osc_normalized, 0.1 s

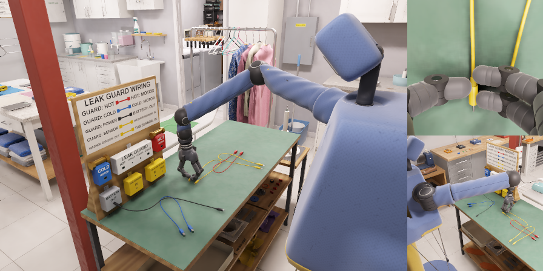R 814 -220 10, -12 -1 -99, -99 -11 12, 2, tips 0 -15 158, 15 7 160, -15 12 160. Base. Camera -22 801 843, 54 -74 -40, -81 -58 -2

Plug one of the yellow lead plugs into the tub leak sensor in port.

[0.011, -0.001, 0.060, 0.000, 0.000, 0.000, 0.99, 0.000, 0.000, 0.000, 0.000, 0.000, 0.000, 0.000, 0.000, 0.000, 0.000, 0.000, 0.000]
